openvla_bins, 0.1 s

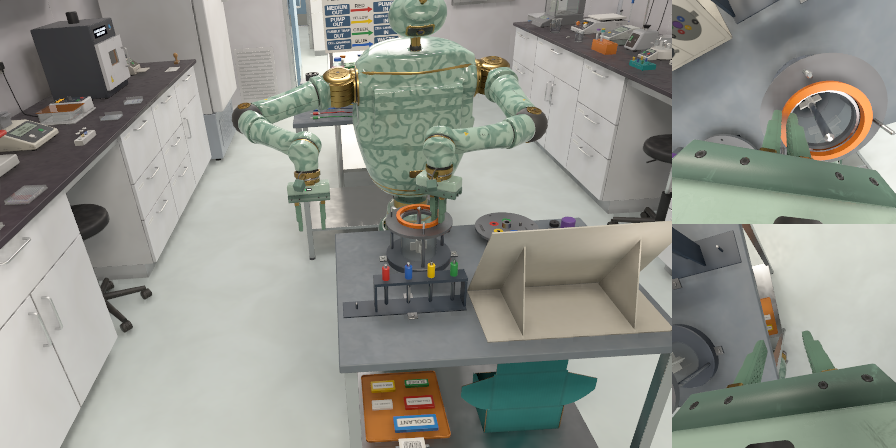R -65 4 1381, 8 95 30, -100 8 0, 50. L 275 -19 1370, 7 87 49, -82 -23 53, 9. Base. Camera 821, -7 -87 -49

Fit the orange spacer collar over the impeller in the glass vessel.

128 128 128 128 128 128 116 128 130 129 128 128 128 0 128 128 128
